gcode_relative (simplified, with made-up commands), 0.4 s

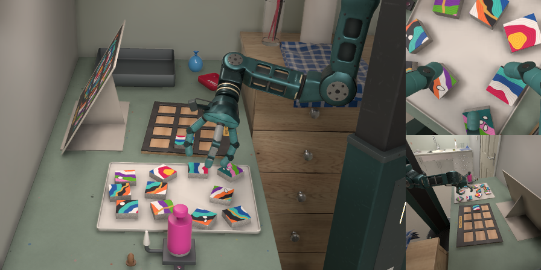R 185 316 77, -15 41 -90, 80 -49 -36, 86, tips 0 -51 152, 44 26 152, -44 26 152. Base. Camera -825 1038 850, 71 -50 -50, -55 -83 5

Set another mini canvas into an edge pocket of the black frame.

G91 G1 X-67.7 Y11.6 Z-14.3 A-3.8 B13.9 C-6.9 S86.2
